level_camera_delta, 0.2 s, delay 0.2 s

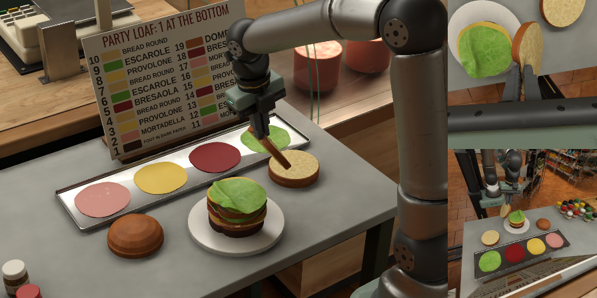R 69 848 1263, 14 98 9, 84 -17 52, 5. Camera 1070, -1 58 82, 100 1 0

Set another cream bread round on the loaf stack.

R492508494500500500501
